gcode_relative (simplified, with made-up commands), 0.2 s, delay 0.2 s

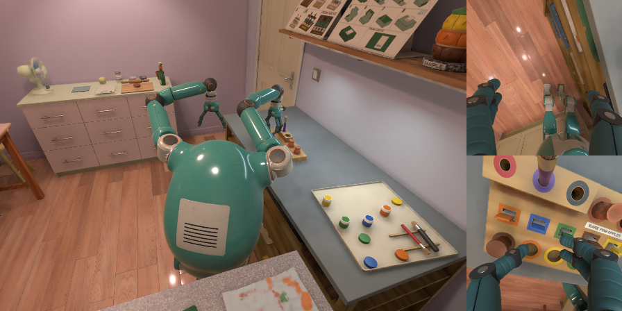R 603 -183 103, -5 0 -100, -67 -74 4, 46, tips 0 -32 145, 12 31 146, -12 31 146. L 494 164 149, 0 0 -100, 0 -100 0, 126, tips 0 75 145, 12 -74 147, -12 -74 147. Base. Camera -716 -212 796, 81 17 -56, 21 -98 1

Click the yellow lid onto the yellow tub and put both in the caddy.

T1 G91 G1 X-25.6 Y-39.7 Z2.2 A-0.2 B0.1 C-2.2 S46.5
